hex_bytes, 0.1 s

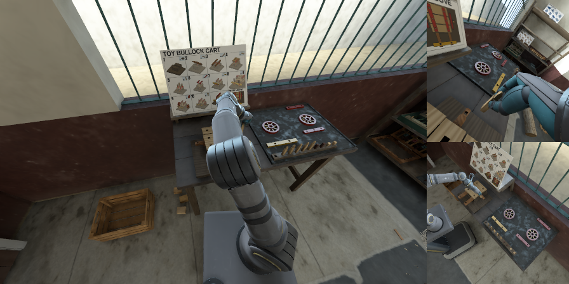R 146 484 528, -2 98 20, 97 -3 23, 0, tips 13 31 104, 13 51 105, 5 38 53. Base. Camera 1448, 0 76 65, 100 0 0

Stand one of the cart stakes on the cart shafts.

8826F0817800800800FE7800800800800800800800800800800800800
